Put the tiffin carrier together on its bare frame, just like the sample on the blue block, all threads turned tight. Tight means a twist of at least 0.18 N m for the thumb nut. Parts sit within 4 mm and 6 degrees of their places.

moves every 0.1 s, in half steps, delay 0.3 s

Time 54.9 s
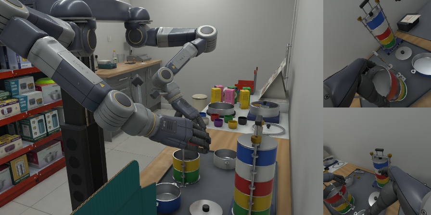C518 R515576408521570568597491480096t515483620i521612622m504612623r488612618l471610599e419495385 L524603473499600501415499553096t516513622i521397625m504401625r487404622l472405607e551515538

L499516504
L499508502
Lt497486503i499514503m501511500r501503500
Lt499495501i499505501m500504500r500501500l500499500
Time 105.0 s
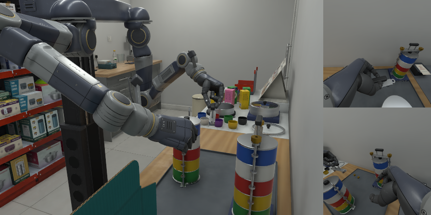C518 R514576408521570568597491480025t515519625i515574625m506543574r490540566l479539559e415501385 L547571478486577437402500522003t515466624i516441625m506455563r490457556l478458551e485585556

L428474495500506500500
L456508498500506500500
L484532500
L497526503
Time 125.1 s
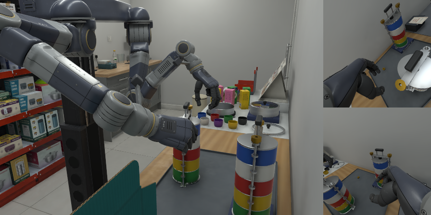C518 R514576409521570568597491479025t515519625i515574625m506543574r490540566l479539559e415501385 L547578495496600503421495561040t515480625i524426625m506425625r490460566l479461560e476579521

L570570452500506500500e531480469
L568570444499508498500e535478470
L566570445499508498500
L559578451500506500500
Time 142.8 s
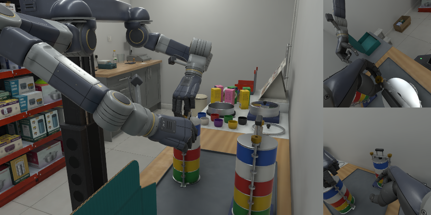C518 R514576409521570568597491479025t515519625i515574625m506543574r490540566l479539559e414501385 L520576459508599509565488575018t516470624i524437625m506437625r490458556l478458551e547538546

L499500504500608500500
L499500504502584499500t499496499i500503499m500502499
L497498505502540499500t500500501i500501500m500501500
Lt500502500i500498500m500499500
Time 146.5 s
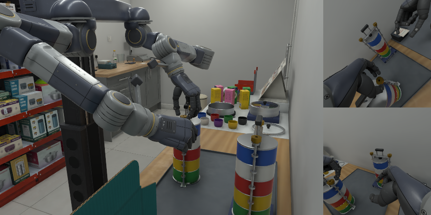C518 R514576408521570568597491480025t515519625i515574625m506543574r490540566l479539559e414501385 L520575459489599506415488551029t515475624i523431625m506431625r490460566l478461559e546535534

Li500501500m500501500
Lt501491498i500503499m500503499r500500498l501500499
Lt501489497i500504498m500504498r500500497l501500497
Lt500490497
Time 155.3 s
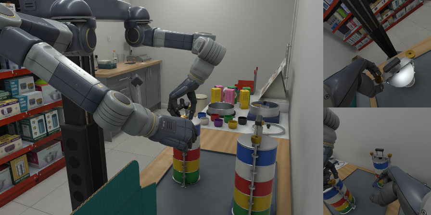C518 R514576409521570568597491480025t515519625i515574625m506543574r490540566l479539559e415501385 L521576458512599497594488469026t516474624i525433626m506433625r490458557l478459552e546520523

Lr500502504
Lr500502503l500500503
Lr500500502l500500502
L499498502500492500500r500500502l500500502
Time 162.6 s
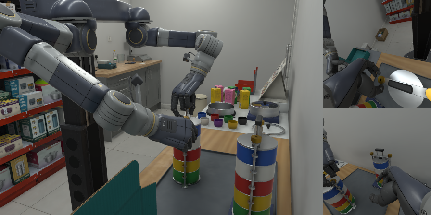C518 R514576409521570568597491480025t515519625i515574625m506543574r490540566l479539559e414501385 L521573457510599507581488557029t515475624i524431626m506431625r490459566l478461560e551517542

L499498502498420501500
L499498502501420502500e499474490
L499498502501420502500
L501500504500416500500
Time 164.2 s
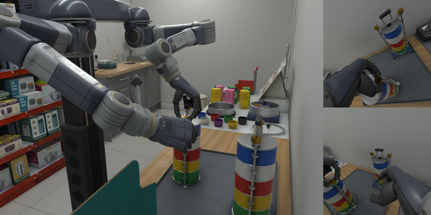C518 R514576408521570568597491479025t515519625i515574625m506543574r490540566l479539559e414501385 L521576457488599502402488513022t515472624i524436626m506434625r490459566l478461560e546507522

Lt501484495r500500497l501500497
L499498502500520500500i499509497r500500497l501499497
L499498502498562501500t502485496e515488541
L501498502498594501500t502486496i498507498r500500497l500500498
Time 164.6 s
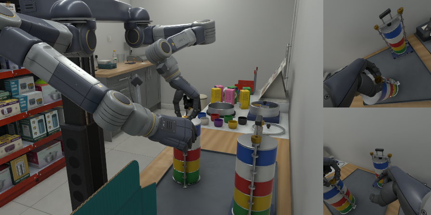C518 R514576408521570568597491480025t515519625i515574625m506543574r490540566l479539559e414501385 L521576458488599502402488514018t515470624i524437625m506436625r490460564l479461558e546507522

L499498502500606500500m501506498r500500497l500500498e523486579
L499498502500604500500l500500498
L498500501498596501500t499486496i499507498r500499497l500499498e511484563
L498500501498590501500t498487496m500505498l500499498e505476548
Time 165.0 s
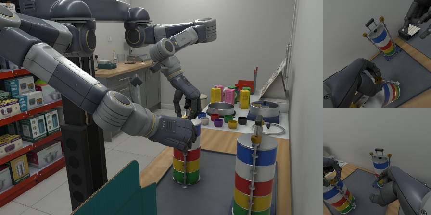C518 R514576408521570568597491479025t515519625i515574625m506543574r490540566l479539559e414501385 L521576457490599507416488553017t516469624i524438625m505437624r490460561l479460555e549506531

L499498502498582501500t498488496i499506498
L499498502498576501500t498488497r500499499l500499499
L500500500500574500500m500504499
L500498500501574502500t498489497r500499499
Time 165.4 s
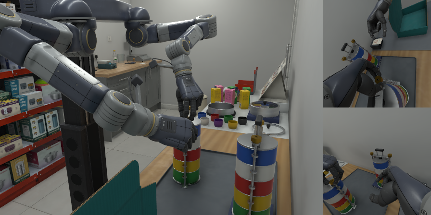C518 R514576409521570568597491480025t515519625i515574625m506543574r490540566l479539559e414501385 L521577458498599512475488596017t517469624i524438625m506437624r490459557l479460552e551501544

L499498502501576502500i499505499r499499499e501566498
L497500503501580502500e496586485
L497500503501590502500
L497500503500600500500t498491497
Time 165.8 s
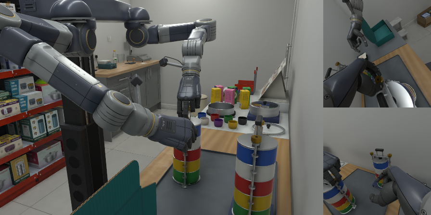C518 R514576408521570568597491479025t515519625i515574625m506543574r490540566l479539559e414501385 L521576458504599511531488594017t516469624i524438625m506437625r490458557l478459551e552507549

L495500504500604500500m501504498r500499500e486510427
L495500504501606502500t498492498i499505499
L497500503502608499500i499504499m501503499e474492414
L497500503502594499500t499494498i499503499m500502499e475478424
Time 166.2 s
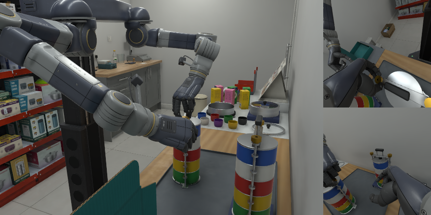C518 R514576409521570568597491480025t515519625i515574625m506543574r490540566l479539559e414501385 L521576458511599506584488554018t516469624i524437625m506436625r490458556l478459551e551521542

L497500503502554499500t500498500i500501500m500501500
Lt500501500i500499500m500499500
L497498505t500502500i500497500m500497500
Lt500503500i500496500m500496500
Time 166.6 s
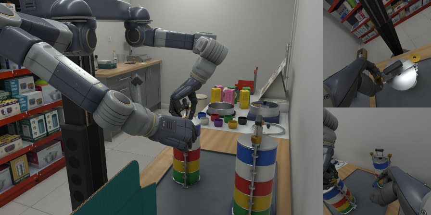C518 R514576408521570568597491480025t515519625i515574625m506543574r490540566l479539559e414501385 L521577457512599497597488480018t516470624i524438625m506437625r490457556l478459551e547519525

Lt500503500m500496500
Li500498500m500498500
Li500497500m500499500r500502503l500500502
Lt499501500m500499501r500501504l500501503
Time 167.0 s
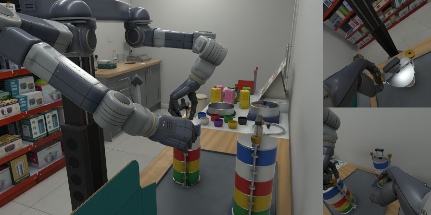C518 R514576409521570568597491479025t515519625i515574625m506543574r490540566l479539559e414501385 L521577457511599497596488473023t516473624i524435625m506434624r490457556l478459551e546518524

Lr500502506l501502506
Lr500501503
Lm500499500r500500502l500500503
Lr500500502l500500502
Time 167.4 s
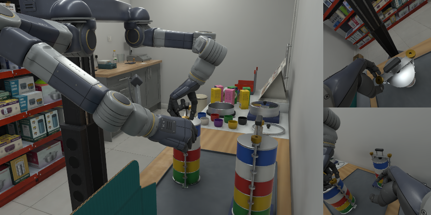C518 R514576408521570568597491479025t515519625i515574625m506543574r490540566l479539559e414501385 L521577457511599497596488473028t516475624i524432625m506432625r490458558l478459553e546518523

L499498502500488500500l500500502
L502496501499452502500r500500502l501501502e514502536
L504492501499420502500r500500502
L503486503500406500500e521500571
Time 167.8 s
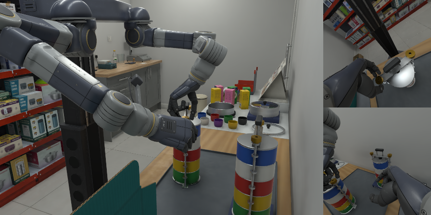C518 R514576408521570568597491480025t515519625i515574625m506543574r490540566l479539559e414501385 L521577457511599497596488473030t515475624i524431625m506431625r490459562l478460557e546518523

L501484502500404500500e519488569
L498488499498404501500r500501501e515480562
L496494495500406500500e510476553
L497496497500408500500
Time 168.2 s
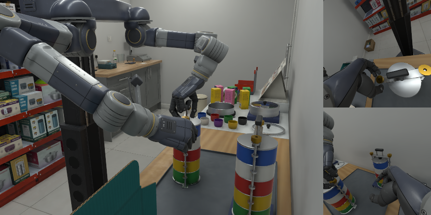C518 R514576408521570568597491479025t515519625i515574625m506543574r490540566l479539559e414501385 L522575457511599503596489525030t515475624i524431625m506430625r490459565l479461559e550518535

L498498501498412501500e503454526
L499500502498418501500
L501498502501422502500
L499498502501422502500
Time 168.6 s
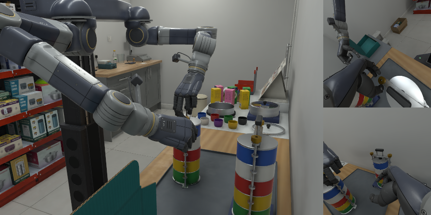C518 R514576408521570568597491479025t515519625i515574625m506543574r490540566l479539559e414501385 L521573456507599509556488582030t515475624i524431625m506430625r490460566l479461559e552512546

L499500502500422500500
L499498502500422500500
L500500506500414500500
L502502508500406500500
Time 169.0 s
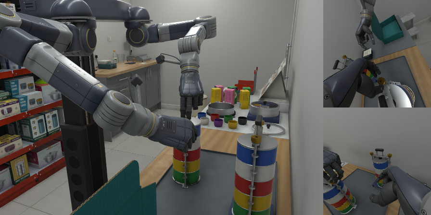C518 R514576409521570568597491480025t515519625i515574625m506543574r490540566l479539559e414501385 L521574456500599512498488599030t515475624i524431625m506430625r490460566l479461559e552502547

L502506508500404500500e483508430
L502512506499404498500e480510425
L499514504499404498500e475520422
L497510503500410500500t500496500i500504500m500504500e475524432
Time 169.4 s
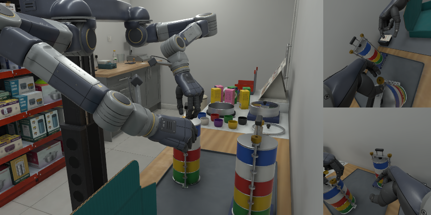C518 R514576408521570568597491479025t515519625i515574625m506543574r490540566l479539559e414501385 L521574457493599509439488578030t515475624i524431625m506430625r490460566l479461559e550501538

L497506505500444500500t500495500i500505500m500505500e483514459
Li500505500m500505500
Lt500499500i499501500m500502500
L499498504501500502500t500495499i499502499m500502499r500500499
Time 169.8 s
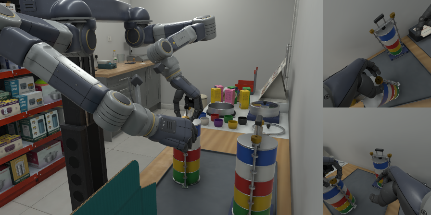C518 R514576408521570568597491479025t515519625i515574625m506543574r490540566l479539559e414501385 L521576457489599502402489519029t515475624i524432625m506431625r490460566l479461559e546504522

Lt501489497i499505499m500505498r500500497l500500498
Lt501488496i499506498l501500497
Lt501488496i499507498m500506498r500500497
L501498502500506500500t501488497r500500497l501499497
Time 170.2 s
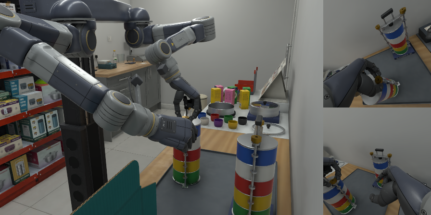C518 R514576409521570568597491479025t515519625i515574625m506543574r490540566l479539559e414501385 L521577457489599501401489510022t515472624i524435625m506435625r490460566l479461559e545505521

L501498502500544500500r500500497
L498498501500586500500r500500497l500500498e525484560
L499498502498604501500r500499497l500500498
L499498502498606501500e522488579
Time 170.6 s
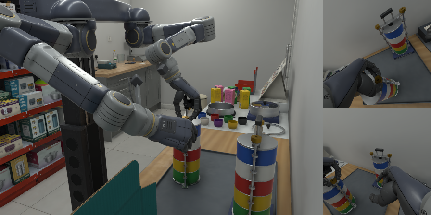C518 R514576408521570568597491479025t515519625i515574625m506543574r490540566l479539559e414501385 L521577457489599502401489512018t515470624i523437625m506437625r490460562l479461556e545505521

L497498503500598500500r500499497l500499498
L497500503500592500500e506478554
L498500501498584501500
L499498502498576501500r500499499l500499499e506502536
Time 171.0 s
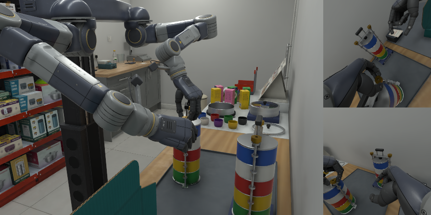C518 R514576409521570568597491480025t515519625i515574625m506543574r490540566l479539559e414501385 L521577457493599509435488575018t516470624i523437625m506437625r490459559l479460553e550502536

L499498502498572501500
L499500502498572501500
L499498502500574500500t499488497m500504499r499499499l500499499
L499498502500574500500e501582498
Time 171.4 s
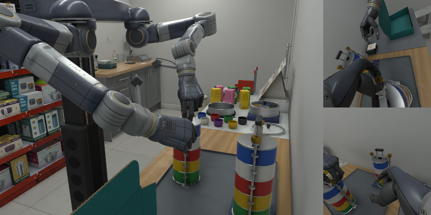C518 R514576408521570568597491479025t515519625i515574625m506543574r490540566l479539559e414501385 L521577457500599512493488599018t516470624i523436625m506437625r490459557l478459552e551500546

L499500502500584500500t499489497r499499499e494604479
L497500505500598500500t499490497i500506499m500503499r500499500
L497500505500606500500i500505499
L499500504501608498500t498491498
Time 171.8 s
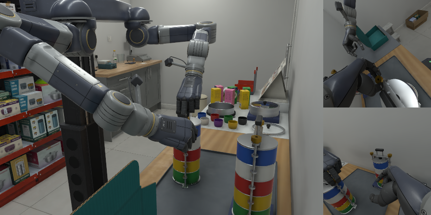C518 R514576409521570568597491480025t515519625i515574625m506543574r490540566l479539559e414501385 L521577457505599509546489588018t516470624i523436625m506437625r490458556l478458551e552512548

L497500505501610498500t498492498e478498413
L497500505502608499500t498493498i499505499m500503499e475476409
L499500504502576499500t500497499i499502499m500501499
L499498502502532499500t501500500i500499500m500499500
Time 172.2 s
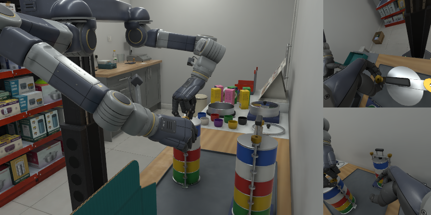C518 R514576408521570568597491479025t515519625i515574625m506543574r490540566l479539559e414501385 L522577457510599502595489531018t516469624i524436625m506437625r490457556l478458551e550523536

Lt500501500i500498500m500498500
Lt500503500i500497500m500497500
L499500504499500498500t500504500i500496500m500496500
hold
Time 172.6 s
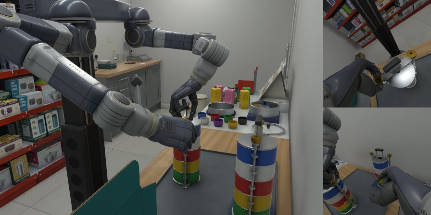C518 R514576408521570568597491479025t515519625i515574625m506543574r490540566l479539559e414501385 L521577457510599497597490477020t516471624i524435625m506436625r490457556l478458551e546520524

Lt500502500m500497500r500501502l500501501
Lt499501500r500500504l501502505
Lt499501500r500501504l500502504
Lr500502506l501502506
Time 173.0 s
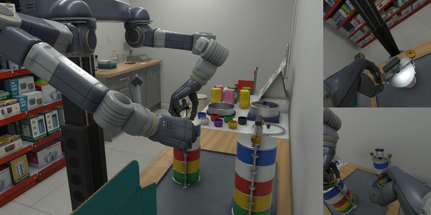C518 R514576409521570568597491480025t515519625i515574625m506543574r490540566l479539559e414501385 L522577457510599497597489476027t516474624i524431625m506432625r490457556l478458551e546520524

Lr500502505
Li499500500r500500503l501501504
Lr500500502
Rt500498500i500503501m500500502 Lr500500502
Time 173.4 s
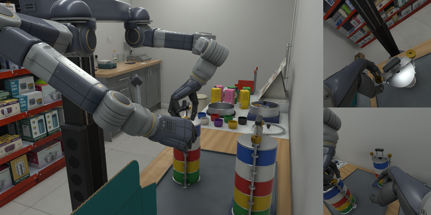C518 R514576408521570568597491479025t515519625i515574625m506543574r490540566l479539559e414501385 L521577457511599497597489476030t515475624i524431625m506431625r490458561l478460555e546520524

Rt500490501i502512502m499502516
Rt500479500i504519501m498516536
Rt500476500i505525499m499547547
Rt500478498i506517498m501559535
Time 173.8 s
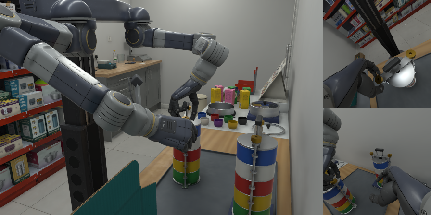C518 R514576408521570568597491479026t515519625i515576626m506543575r490540566l479539559e414501385 L522577457511599497597489476030t515475624i523431625m506431625r490459565l479461559e546520524

Rt500486498i505512498m502543515
Ri503506499m501523501
Rm500509499
hold
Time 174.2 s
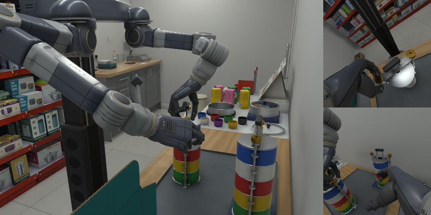C518 R514576408521570568597491480090t515492624i521602625m505592626r490540566l479539559e414501385 L522577457511599497597489476030t515475624i523431625m506431625r490459566l479461559e546520524

hold
hold
hold
hold
hold
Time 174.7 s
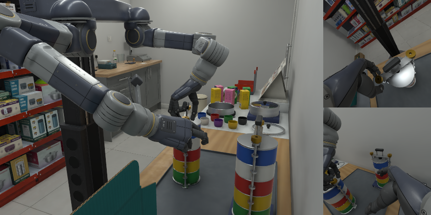C518 R514576408521570568597491479096t515488623i523606624m506606625r490540566l479539559e414501385 L522577457511599497597489476030t515475624i523431625m506431625r490459566l479461559e546520524

Rt500509501i500492501m500495500 L499474504t500501500i500499500m500499500
R500498506499498498500t500517501i500484501m500488500 L499448504498496501500e504472501
R502494524491482488500t500516501m500488500 L500436508493478506500e514476529
R506488546482464478500t500513500i501488500m500488500 L506440515487458512500t500501500e524490564
R512482567475448468500t500514500i501487500m500488500 L525462539484440519500
R513480579469438461500t500514500i500487500m500488500 L543486565486428526500
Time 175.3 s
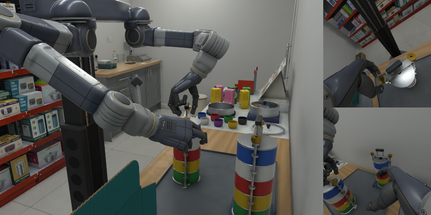C518 R514576409520570568598489482082t515500624i523594625m506598625r490540566l479539559e414501385 L521570457510599496597489480031t515476624i523430625m506430625r490459566l479461559e547517525

R515480585468434457500t500514500i500488500m500488500 L553500581486424531500e503552663
R515478585468432457500t500510500i500490500m500488500 L556506584486426531500
R512480584468430459500t500502500i500495500m500488500 L554508583488426532500
R510480582469428461500t500501500i500496500m500495500 L554508583491426534500e439556641
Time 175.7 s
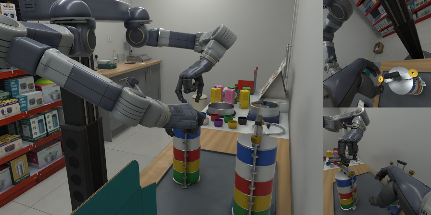C518 R517573423513579560590465527051t515516624i524579625m506584625r490540566l479539559e418507383 L528563466498599487596506528032t515477624i523430625m506430625r490459566l479461559e552520548

R510480582469428463500t500498500i499500500 L554508583495426535500e426546626
R512480584470426467500t500504500i500497500m500500499 L554510585497426536500e417542608
R512480584473424470500t500502500i500499500m500498500 L556510584498428538500e413534592
R514480583474424472500t500504500i500498500 L556510584499430542500e415524577
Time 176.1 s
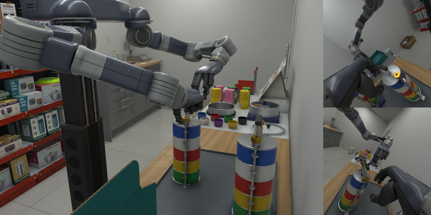C518 R519569441511589545546455576036t515521624i524571625m506572625r490540566l479539559e432509381 L540565484484595473560531574032t515477624i523430625m506430625r490459566l479461559e542533583

R512480584472422474500t499500500i500501500 L554510585501432543500e422514563
R512480582471420479500 L554510583504434546500e429504552
R512480582472420481500t500499500i500501500 L553508581505434548500e437494544
R510482584471422483500 L550510578505436548500e446486538
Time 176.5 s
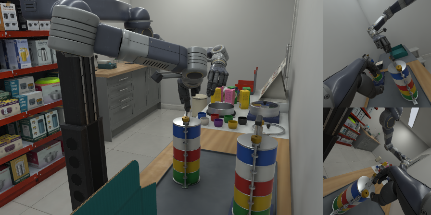C518 R522565459510594531484470594032t515524624i524570625m506571625r490540566l479539559e456504384 L552567502474588460501542591032t515477624i523430625m506430625r490459566l479461559e522541604

R510482584471422483500 L541522566504440546500e456482531
R509486578471420483500 L528532548506446544500
R504504561472422487500 L513536525506460536500
R501524541473430493500 L505532509505474526500
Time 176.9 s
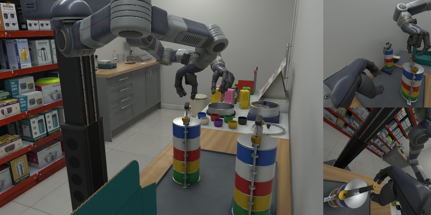C518 R525561477509598515429496570033t515523624i524571625m506571625r490540566l479539559e484496401 L563569520466577447443529577032t515477624i523430625m506430625r490459566l479461559e507540615

R499536519481448497500 L500518500504486514500
R497538503489468499500
R495524497496486499500
R495506497498496501500
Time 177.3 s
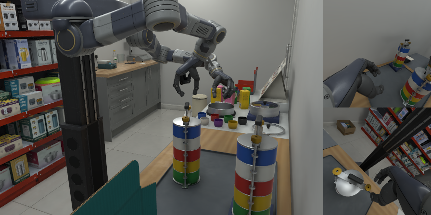C518 R527563489513599501403513519033t515523624i524571625m506571625r490540566l479539559e502492426 L566576525463570439420509559032t515477624i523430625m506430625r490459566l479461559e502537618

hold
hold
hold
hold
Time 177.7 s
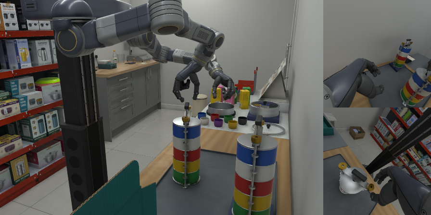C518 R527568489513599498401513509033t515523624i524571625m506571625r490540566l479539559e505494432 L566576525464570439419508558032t515477624i523430625m506430625r490459566l479461559e502537618

hold
hold
hold
hold
R495500497 L495498495
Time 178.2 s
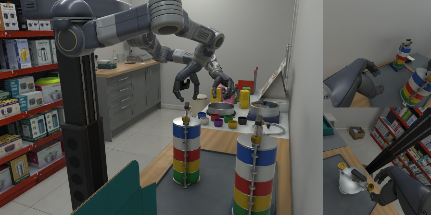C518 R527568489513599498401513509033t515523624i524571625m506571625r490540566l479539559e505494432 L566576525464570439419509558032t515477624i523430625m506430625r490459566l479461559e502537618

R495500495
hold
L495498497
hold
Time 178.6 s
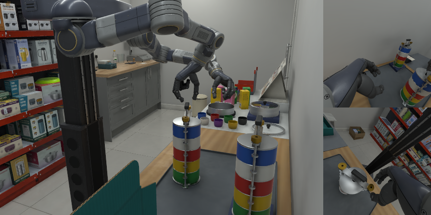C518 R527568489513599498401513509033t515523624i524571625m506571625r490540566l479539559e504494432 L566576524464570439419509558032t515477624i523430625m506430625r490459566l479461559e502537618

Rt500501500i500499500m500499500
R498508499t500504500i500498500m500498500
R497520497t500501500i500499500m500499500
R495524497501502502500i500499500
